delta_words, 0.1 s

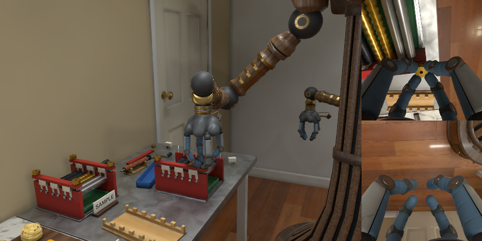R 801 583 1880, 1 100 1, -96 1 -27, 31, tips 0 -25 178, 26 0 179, 0 26 178, -26 0 179. L 69 401 1025, 0 100 0, 99 0 16, 19, tips 0 19 178, 20 -4 177, -4 -19 177, -18 4 176. Base. Camera 1309, -1 23 97, 100 3 0

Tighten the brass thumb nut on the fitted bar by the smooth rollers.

R right 0t500500500i500500500m500500500r500500500 L left 1 up 1 away 1 cw 1 close 14t500497498i496503498m502504498r503497498 B500500500
